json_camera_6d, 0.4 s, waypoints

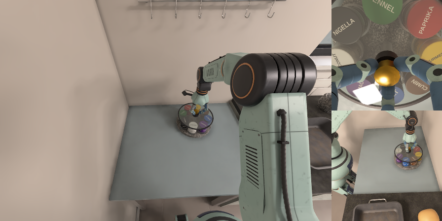R 187 5 768, 0 68 74, 78 -46 42, 25, tips 0 -21 146, 19 8 146, -16 12 146. Base. Camera 692, 0 -68 -74
{"arm": {"position": [0.187, 0.005, 0.768], "rotation": [-0.624, -0.577, 0.527, 0.782, -0.458, 0.423], "gripper": 0.025, "thumb": [0.000, -0.021, 0.146], "index": [0.019, 0.008, 0.146], "middle": [-0.016, 0.012, 0.146]}, "base": [0.000, 0.000, 0.000]}

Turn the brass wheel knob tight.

{"arm": {"position": [0.186, 0.004, 0.768], "rotation": [-0.341, -0.694, 0.634, 0.940, -0.251, 0.231], "gripper": 0.009, "thumb": [0.000, -0.005, 0.138], "index": [-0.006, 0.000, 0.133], "middle": [0.000, -0.003, 0.136]}, "base": [0.000, 0.000, 0.000]}
